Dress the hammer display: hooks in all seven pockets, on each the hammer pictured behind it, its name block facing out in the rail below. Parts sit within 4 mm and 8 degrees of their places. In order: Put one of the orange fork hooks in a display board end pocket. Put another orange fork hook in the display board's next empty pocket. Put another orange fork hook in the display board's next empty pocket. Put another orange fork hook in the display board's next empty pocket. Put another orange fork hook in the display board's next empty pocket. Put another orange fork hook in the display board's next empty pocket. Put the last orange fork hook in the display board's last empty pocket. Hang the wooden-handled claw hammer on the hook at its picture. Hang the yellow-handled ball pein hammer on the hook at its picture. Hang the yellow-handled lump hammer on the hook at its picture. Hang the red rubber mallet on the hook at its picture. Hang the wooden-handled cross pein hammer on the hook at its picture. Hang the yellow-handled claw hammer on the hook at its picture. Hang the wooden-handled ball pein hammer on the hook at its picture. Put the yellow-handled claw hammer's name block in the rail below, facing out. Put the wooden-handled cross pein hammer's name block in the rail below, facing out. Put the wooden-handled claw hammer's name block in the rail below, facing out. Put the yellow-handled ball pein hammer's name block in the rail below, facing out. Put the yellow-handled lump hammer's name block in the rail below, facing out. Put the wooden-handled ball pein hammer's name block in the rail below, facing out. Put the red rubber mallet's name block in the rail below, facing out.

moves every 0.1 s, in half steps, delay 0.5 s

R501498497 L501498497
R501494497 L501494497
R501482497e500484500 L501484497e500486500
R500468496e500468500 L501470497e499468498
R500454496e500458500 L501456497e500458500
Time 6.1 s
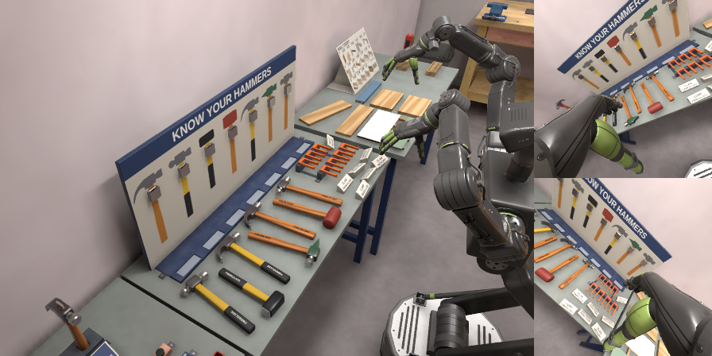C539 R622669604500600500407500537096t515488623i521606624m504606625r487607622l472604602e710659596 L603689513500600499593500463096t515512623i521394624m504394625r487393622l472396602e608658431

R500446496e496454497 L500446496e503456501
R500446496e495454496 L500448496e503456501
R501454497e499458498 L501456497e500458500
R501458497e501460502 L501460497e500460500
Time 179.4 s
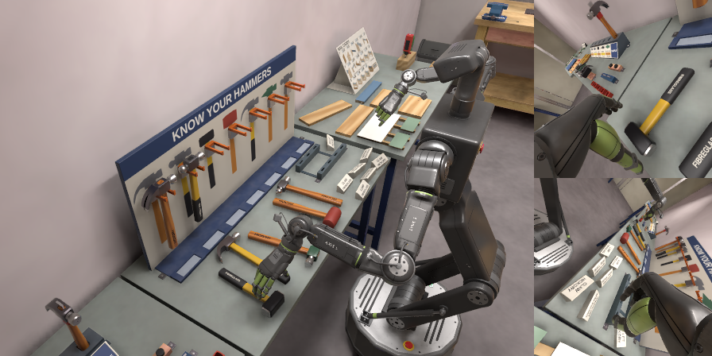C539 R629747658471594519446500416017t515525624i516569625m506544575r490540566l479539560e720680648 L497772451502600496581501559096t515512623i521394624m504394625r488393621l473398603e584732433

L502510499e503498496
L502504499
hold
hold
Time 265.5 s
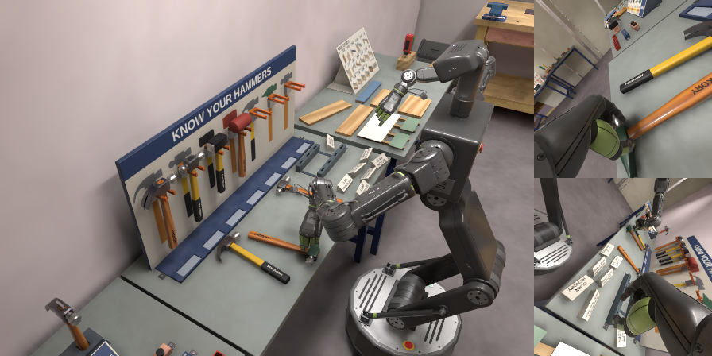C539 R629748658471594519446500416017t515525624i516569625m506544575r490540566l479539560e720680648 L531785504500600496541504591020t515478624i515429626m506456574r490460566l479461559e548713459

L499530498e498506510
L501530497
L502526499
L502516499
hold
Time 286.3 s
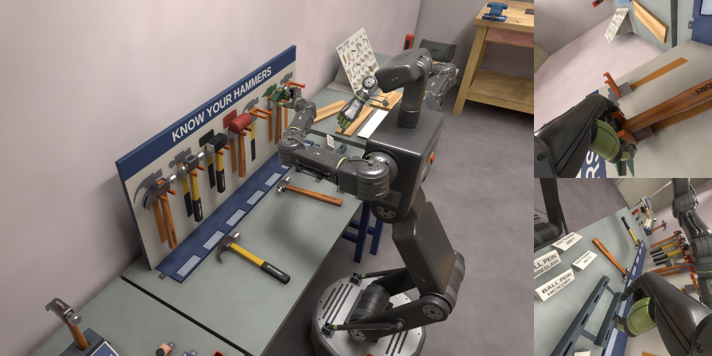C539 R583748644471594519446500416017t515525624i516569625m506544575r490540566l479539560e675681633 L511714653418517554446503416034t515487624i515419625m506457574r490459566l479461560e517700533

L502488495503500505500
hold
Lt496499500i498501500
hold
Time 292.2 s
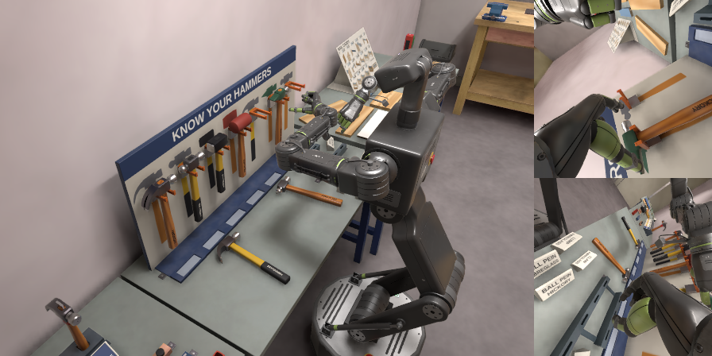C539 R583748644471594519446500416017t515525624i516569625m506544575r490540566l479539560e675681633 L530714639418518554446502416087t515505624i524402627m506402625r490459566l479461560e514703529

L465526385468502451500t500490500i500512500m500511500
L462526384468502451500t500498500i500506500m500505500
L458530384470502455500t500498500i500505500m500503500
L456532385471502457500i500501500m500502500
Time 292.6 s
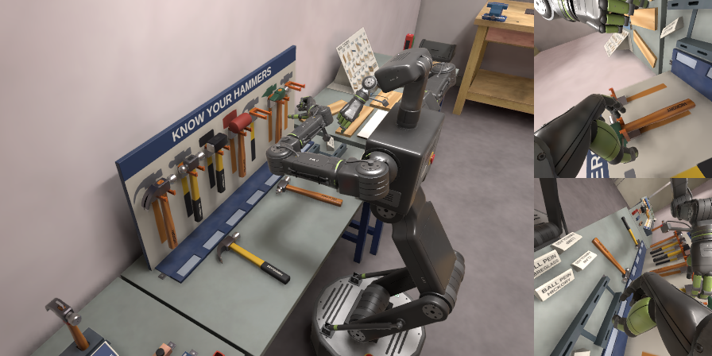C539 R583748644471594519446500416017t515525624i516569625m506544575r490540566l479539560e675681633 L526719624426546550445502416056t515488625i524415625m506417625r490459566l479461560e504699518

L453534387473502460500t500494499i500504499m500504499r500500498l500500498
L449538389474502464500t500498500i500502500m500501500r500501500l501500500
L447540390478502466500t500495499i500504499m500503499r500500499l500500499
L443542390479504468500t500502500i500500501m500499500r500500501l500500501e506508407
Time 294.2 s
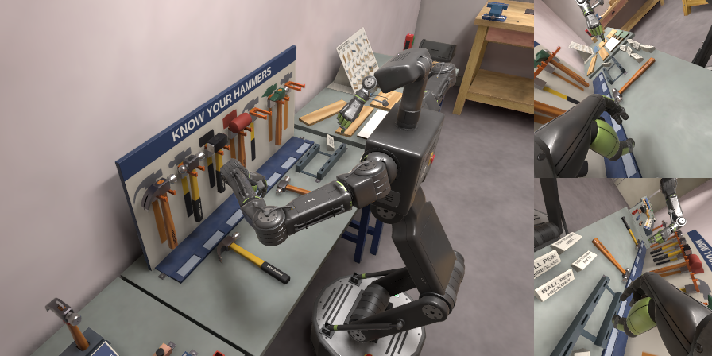C539 R583748644471594519446500416017t515525624i516569625m506544575r490540566l479539560e675681633 L482757530501600502439503421035t515478624i524428625m506429625r490460566l478461560e499704446

L476560472502502504500
L491550491e499514516
L499534498
L500518500
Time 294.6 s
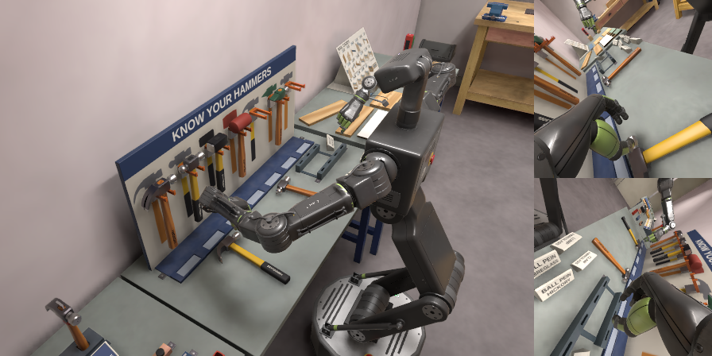C539 R583747644471594519446500416017t515525624i516569625m506544575r490540566l479539560e675681633 L468772513503600502437503422035t515478624i524428625m506429625r490460566l478461560e500709446

L502508499
L502502499
L501500497
hold
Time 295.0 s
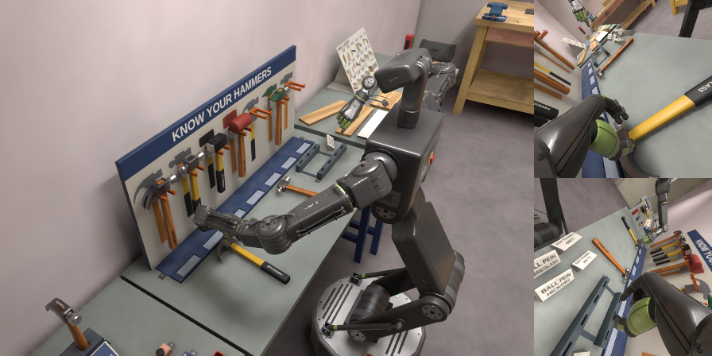C539 R583747644471594519446500416017t515525624i516569625m506544575r490540566l479539560e675681633 L464783510502600503437504423035t515478624i524428625m506429625r490460566l478461560e500712449

hold
hold
hold
hold
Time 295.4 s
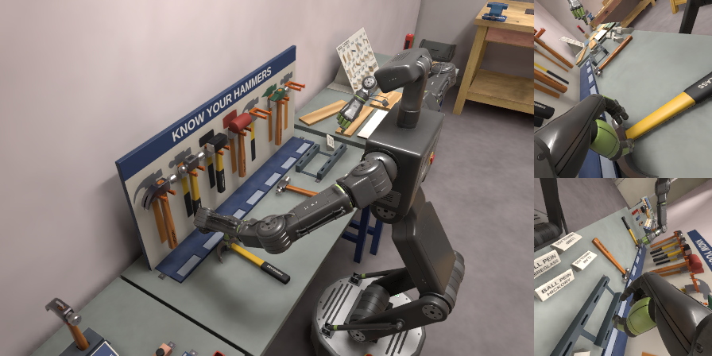C539 R583748644471594519446500416017t515525624i516569625m506544575r490540566l479539560e675681633 L464784510501600503437503423035t515478624i524428625m506429625r490460566l478461560e500713449

L503498501
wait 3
L502512499
L503526501498500501500
L503532501
L502530499500500500500
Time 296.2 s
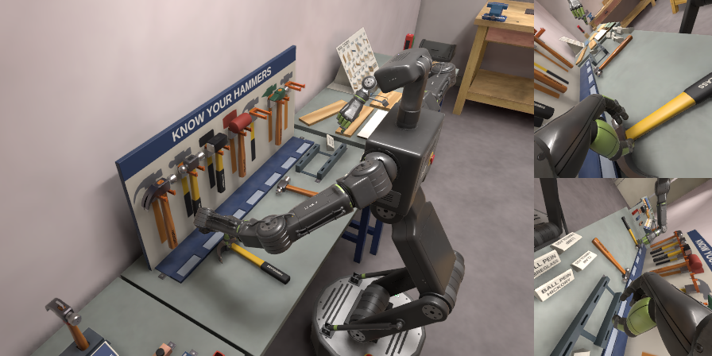C539 R583748644471594519446500416017t515525624i516569625m506544575r490540566l479539560e675681633 L464785510501600503437503423035t515478624i524428625m506429625r490460566l478461560e500713449

L501528497
L502526499
L501516497
hold
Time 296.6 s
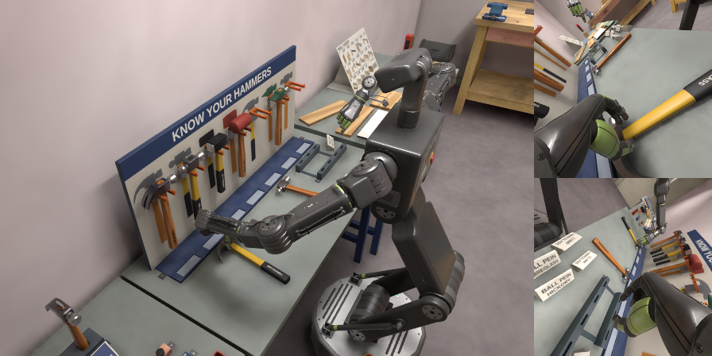C539 R583748644471594519446500416017t515525624i516569625m506544575r490540566l479539560e675681633 L465789511501600502437503423035t515478624i524428625m506429625r490460566l478461560e501715451

hold
Lt500495500i500505500m500505500
Lt500489500i500511500m500511500
Li500511500m500511500
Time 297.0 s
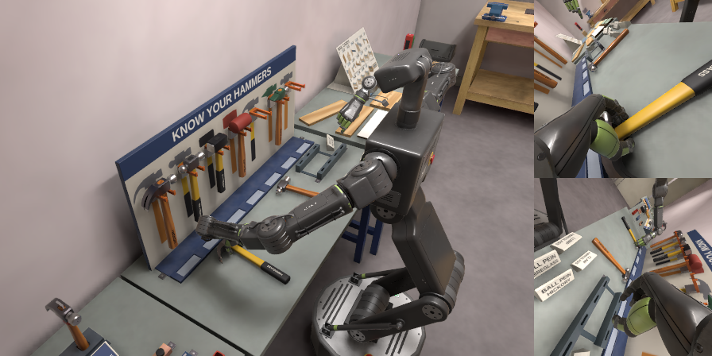C539 R583748644471594519446500416017t515525624i516569625m506544575r490540566l479539560e675681633 L464794510501600503437503423034t515478624i524428625m506429625r490460566l478461560e501718453

L503502501t500489500i500509500m500505500
Lt500495499i499501500m500501499
Lt501483494i498505497m500506496r500500498l500500498
Lt503473489i498511495m500511494r500500497l501500497
Lt503471488i498513495m499513494
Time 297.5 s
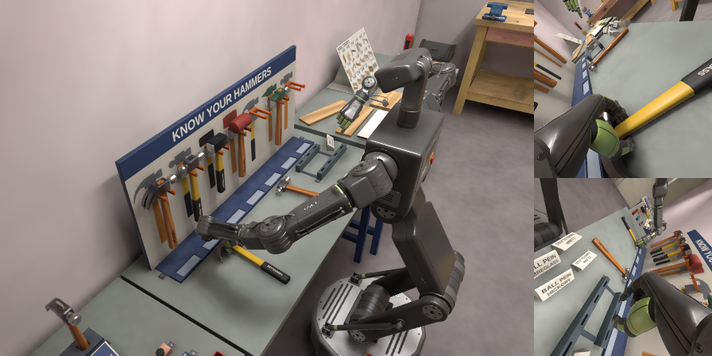C539 R583748644471594519446500416017t515525624i516569625m506544575r490540566l479539560e674681633 L464794510501600502437502423023t515473624i524435625m506435625r490460566l478461560e501718453

Lt503470488i498514495m499514494r500500497l501499497
Lt503471489r500500497
Ll500500498
Lr500500497l500500498
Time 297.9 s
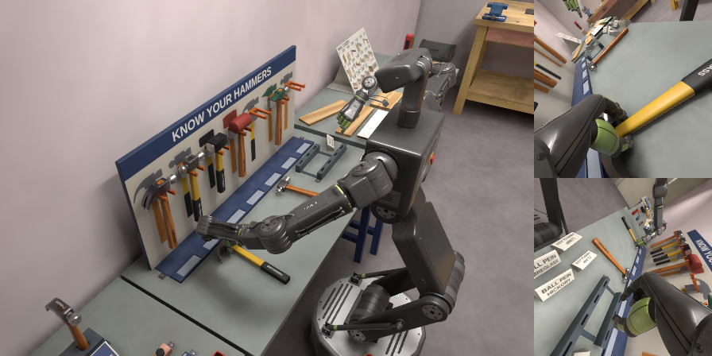C539 R583748644471594519446500416017t515525624i516569625m506544575r490540566l479539560e674681633 L464794510501600502437502422019t515471624i523437625m506437624r490460564l479461558e501718453

hold
L504496503r500499497l500499498
L503478501
L503454501
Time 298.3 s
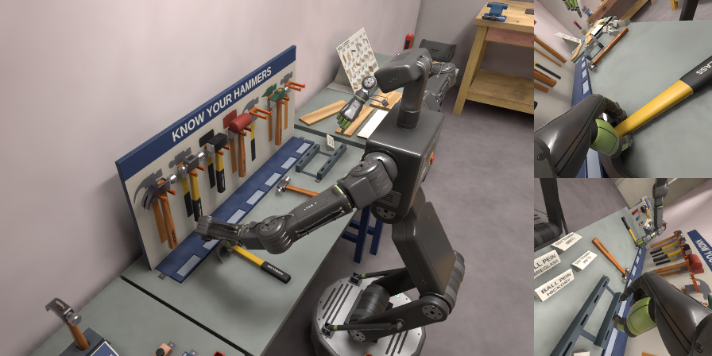C539 R583748644471594519446500416017t515525624i516569625m506544575r490540566l479539560e674681633 L464794510501600502437502422018t515470624i523437625m506438624r490460560l479460555e501718453

L500432500i499514495r499499499l500499499
L501420497
L501420497498500501500e495462478
L501422502499500503500t502471488m499513495r500499499l500499499e496462479
L508424516506498508500e501468472
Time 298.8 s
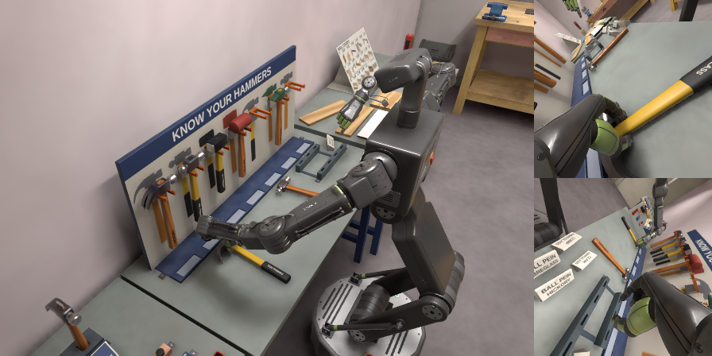C539 R583748644471594519446500416017t515525624i516569625m506544575r490540566l479539560e675681633 L464792510501600502437502423017t515470624i523437625m506438624r491459557l479459552e501717452

L515422533513498516500e508470464
L526424554519498524500
L535426572522498529500
L542430582525498530500
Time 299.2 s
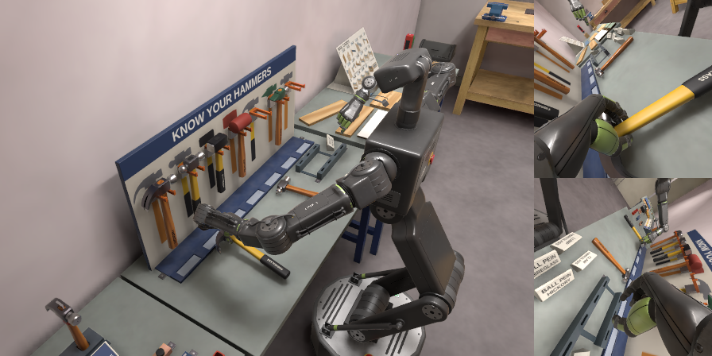C539 R583747644471594519446500416017t515525624i516569625m506544575r490540566l479539560e675681633 L464777510500600502437501423017t515470624i524437625m506438624r490458557l478458552e500709446

L544434585525498530500
L546438584523498531500
L546440584523498531500
L548442583523498531500e489492517
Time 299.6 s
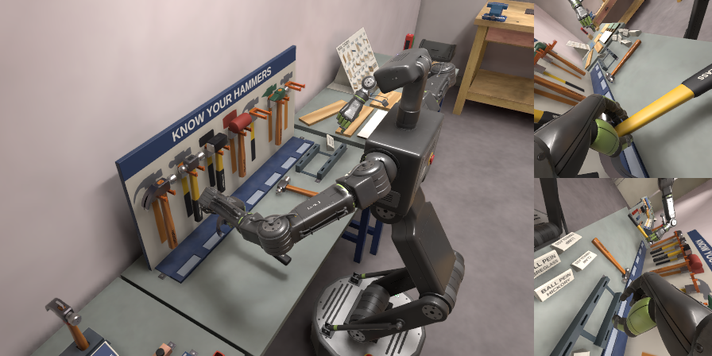C539 R583747644471594519446500416017t515525624i516569625m506544575r490540566l479539560e675681633 L467762519486598512438501422017t515470624i524437625m505438624r490457556l478458551e502704438

L552444583523498531500
L555442584525498530500
L555444584525500530500
L552446583523498531500
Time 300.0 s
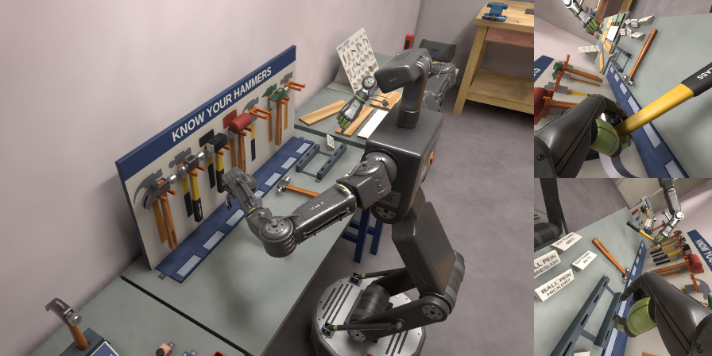C539 R583748644471594519446500416017t515525624i516569625m506544575r490540566l479539560e675681633 L476749538464589528439500421017t515470624i524437625m505438624r490457556l478458551e502703438

L554448582523498531500
L554446582524498533500
L552448579522498534500
L552446579524498533500
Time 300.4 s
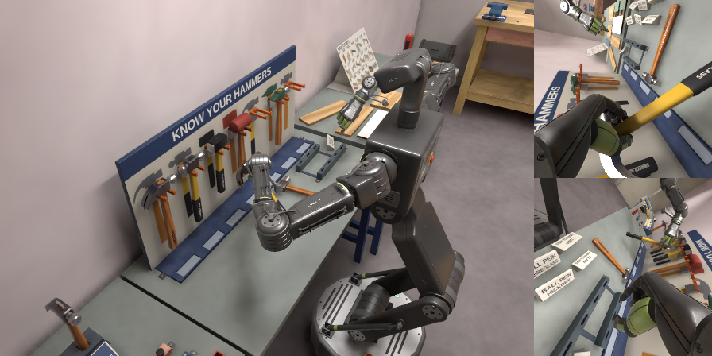C539 R583748644471594519446500416017t515525624i516569625m506544575r490540566l479539560e675681633 L486737558445572542440500420017t516470624i524437625m505438624r490457556l478458551e499704446

L553446581524498533500
L554448582522498534500t500472489i498515495m500512495
L551450582522498534500
L540454576520498530500
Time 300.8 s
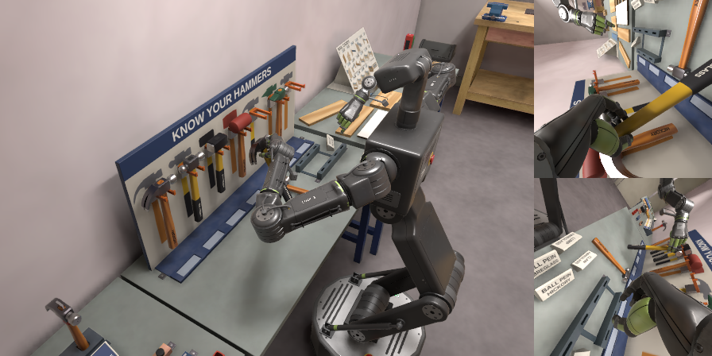C539 R583748644471594519446500416017t515525624i516569625m506544575r490540566l479539560e675681633 L497726577430549551441500419017t516470624i524437625m505438624r490457556l478458551e496713464

L523460569518498527500
L496472554512500519500
L476484537508500512500
L471490522
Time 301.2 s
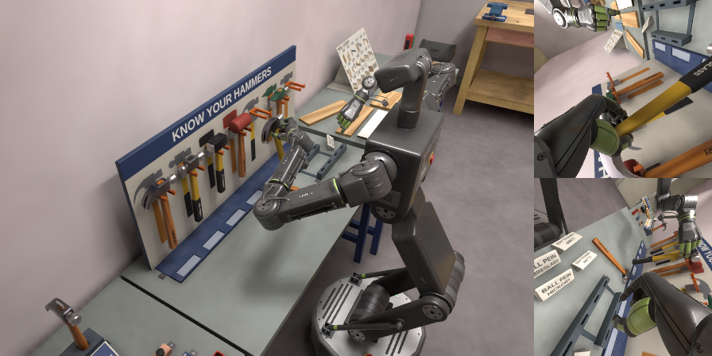C539 R583748644471594519446500416017t515525624i516569625m506544575r490540566l479539560e675681633 L508714595420522556442500418017t516470624i524437625m506438624r490457556l478458551e500722487

L480496510
L490496503
L496496500
hold
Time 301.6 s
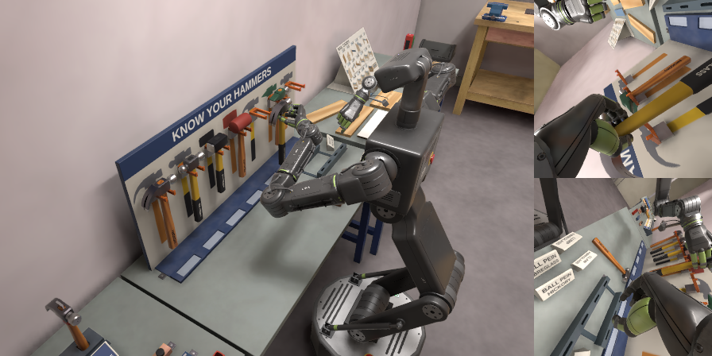C539 R583748644471594519446500416017t515525624i516569625m506544575r490540566l479539560e675681633 L510707610418502557443500418017t516470624i524437625m506438624r490457556l478458551e503724498

hold
hold
hold
hold
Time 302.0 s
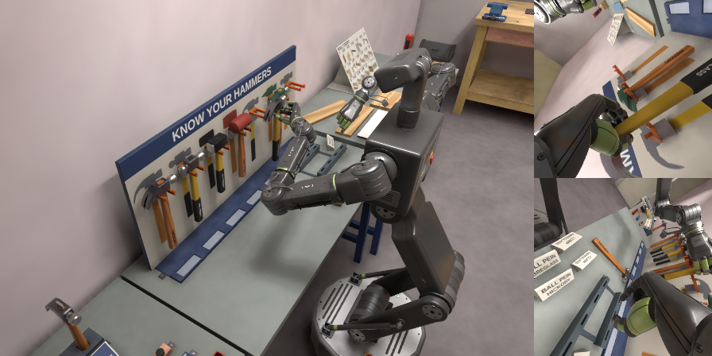C539 R583748644471594519446500416017t515525624i516569625m506544575r490540566l479539560e675681633 L506706613418500557443500418017t516470624i524437625m506438624r490457556l478458551e503723499

L502494495
L501494493
Lt499472489
hold
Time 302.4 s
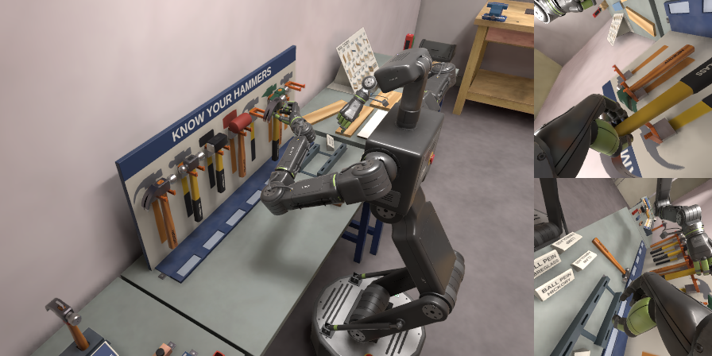C539 R583748644471594519446500416017t515525624i516569625m506544575r490540566l479539560e675681633 L506706613418500557443500418017t516470624i524437625m506438624r490457556l478458551e503723499

hold
L485494506495500496500
L470492516494500492500
L461490520495500494500
L460494523
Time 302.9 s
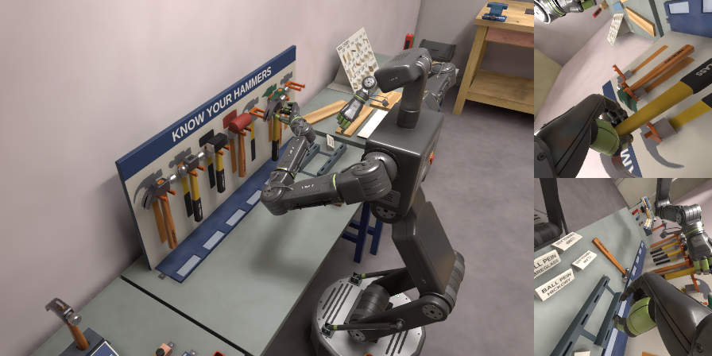C539 R583748644471594519446500416017t515525624i516569625m506544575r490540566l479539560e675681633 L506706612418500557443500418017t516470624i524437625m506438624r490457556l478458551e503723498

L458494524
L462496522
L472500515
L486506507
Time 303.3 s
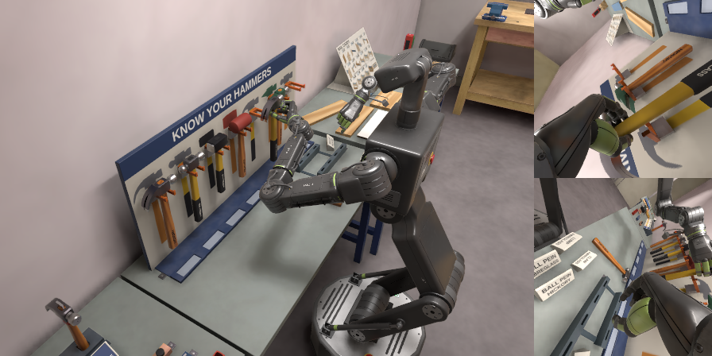C539 R583748644471594519446500416017t515525624i516569625m506544575r490540566l479539560e675681633 L502706615418505557443499418017t515470624i524437625m506438625r490457556l478458551e502719500

L496504500
hold
hold
L500496496497500504500t499479493i498512496m500509497
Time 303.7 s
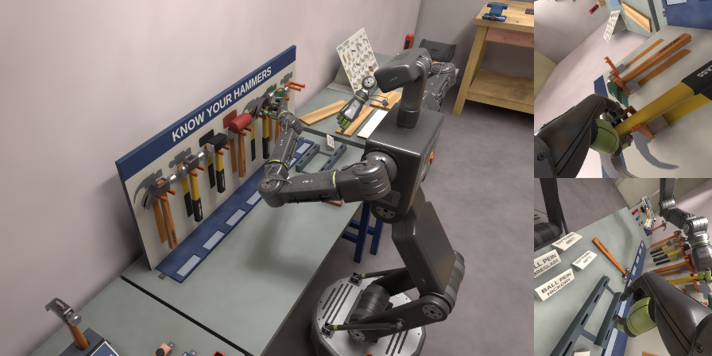C539 R583748644471594519446500416017t515525624i516569625m506544575r490540566l479539560e675681633 L493706621418506557443499418017t515470624i524437625m506438625r490457556l478458551e501717502

L501494497494500505500t499493498i499504499m500503499
L501492497492498506500t500501500i500499500m500499500
L501494497492498506500t500503500i500497500m499497500e493472508
L503494496492500506500t499504500i500495500m499495500
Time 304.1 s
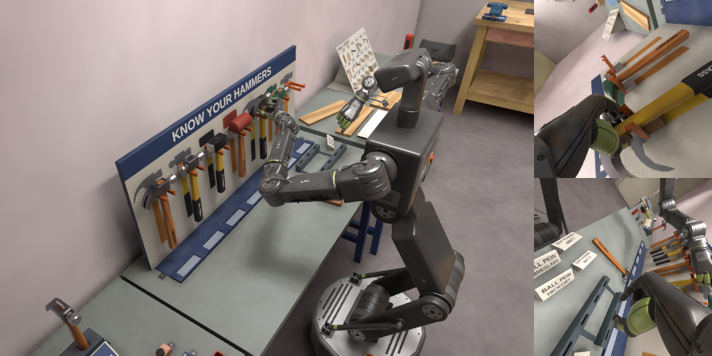C539 R583748644471594519446500416017t515525624i516569625m506544575r490540566l479539560e675681633 L492708622418506557443499418017t515470624i524437625m506438625r490457556l478458551e502717502

L500494496492500506500t499517500i500485500m500482500r500500503l501502503
L502494495492498506500t497519500i500483499m500481500r500501504l501503504
L503494496494498505500t498517500i499486499m500480500r500502507l500501504
L504494500496500505500t499504500i499492499m499484500r500501504l500501502
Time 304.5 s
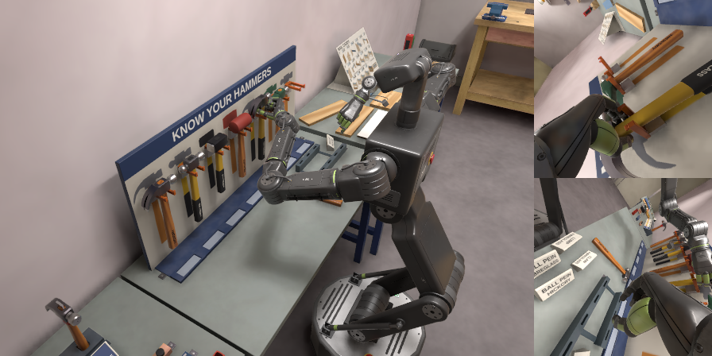C539 R583748644471594519446500416017t515525624i516569625m506544575r490540566l479539560e675681633 L492707622417505556444492417021t516472624i525434625m506437625r490457556l478458551e500713503

L505494502t500497500i499500500r500500504l500500502
L507494501498502501500i500504501m499489501r500500502
Lt501494500i500503501m499498501r500501503l501501504
Lt501493500i500502500m499502501r500500499l501500501
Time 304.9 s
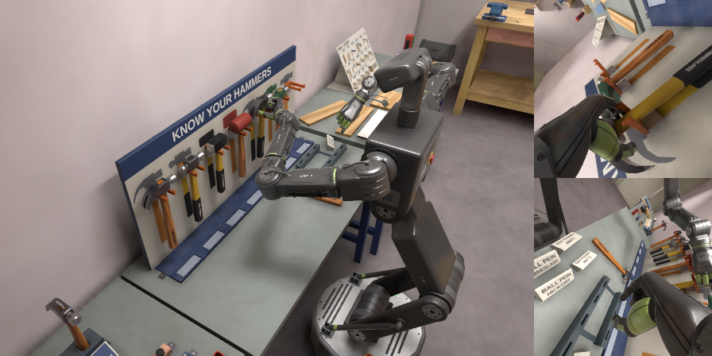C539 R583748644471594519446500416017t515525624i516569625m506544575r490540566l479539560e675681633 L491707621416504554446485417055t515490624i524417625m507422624r490459560l478460555e499710503

Lm499503501r500500497l501499498
L505494502500500500500t500503500i500502500m499499501r500500501l500500501
Lr500500502l500500502
L504496500t499506500m499494501r500500502l500501503
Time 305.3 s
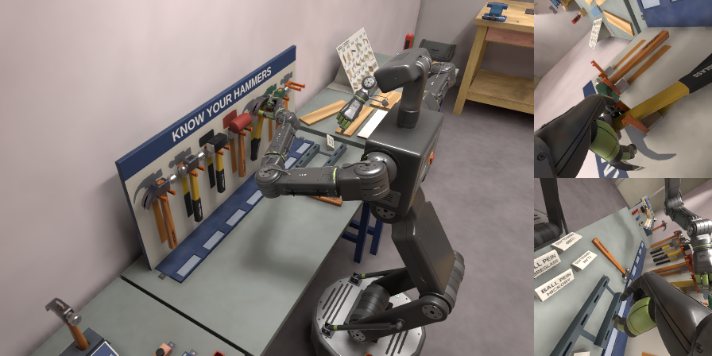C539 R583748644471594519446500416017t515525624i516569625m506544575r490540566l479539560e675681633 L491707621416504554446482418054t515487624i524418625m507417624r490459564l478461557e499708503

Lt499504500m498493501r500500501
Lt499503500m498492502
Lt499503500m498492502
Lm498492501
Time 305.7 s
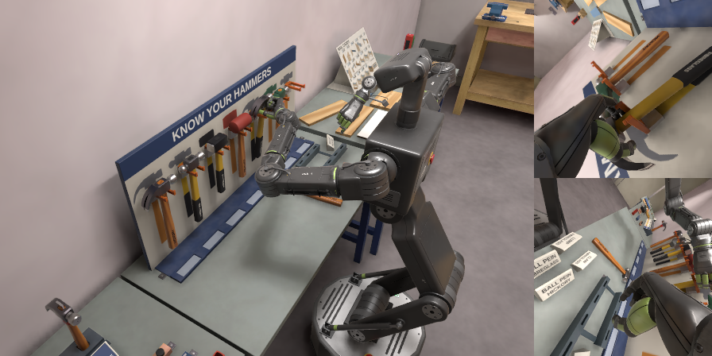C539 R583748644471594519446500416017t515525624i516569625m506544575r490540566l479539560e675681633 L491707621416504554446481418047t516484624i524419625m507424624r490460565l479461558e499708504

Lm498492501
Lt499503500i500498500m498489501
L503496501504502498500
L500496500m498488500
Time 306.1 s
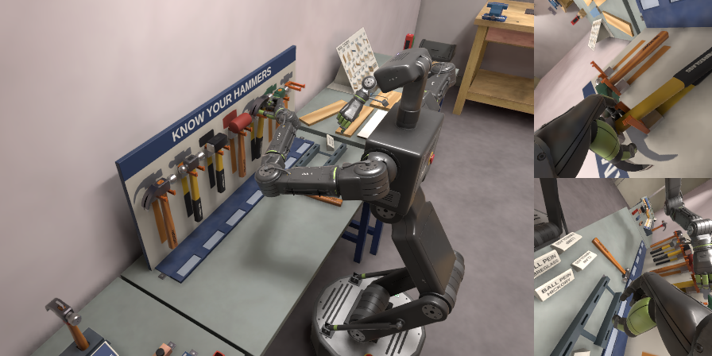C539 R583748644471594519446500416017t515525624i516569625m506544575r490540566l479539560e675681633 L491707621416504554446481418051t515488624i524420625m507422625r490460566l479461560e499708504

L498496501505504497500t500499500m498489500
L498498501i500499500
L499502503504502498500
L501506502
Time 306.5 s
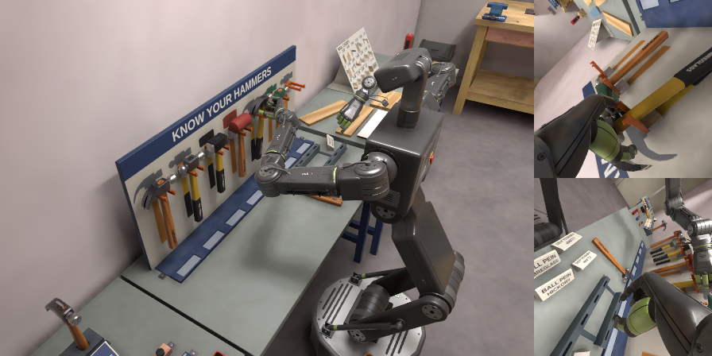C539 R583748644471594519446500416017t515525624i516569625m506544575r490540566l479539560e675681633 L491707621416504554446482418056t515490624i524419625m506420626r490460566l479461560e499708503

L501512502
L501516502
L502520499
L502524499i502500500
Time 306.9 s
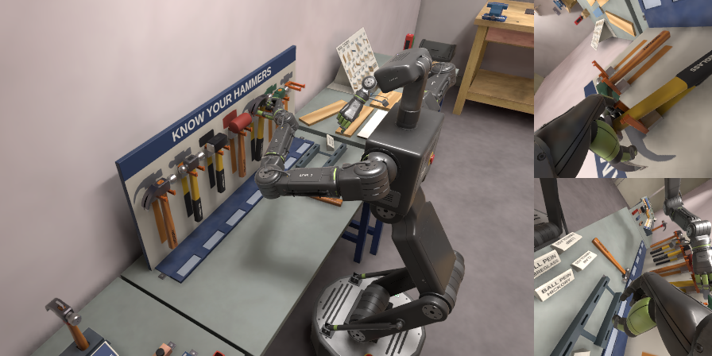C539 R583748644471594519446500416017t515525624i516569625m506544575r490540566l479539560e675681633 L490707621417504556444484419057t515490624i523417625m506417625r490460566l479461560e499709503

L499520498i502501500
L501510497m500503500
L502508495497500495500t499498500i500501500m501499500
L505508493494500489500t500494500i499503500m501502500r500500499l500500499
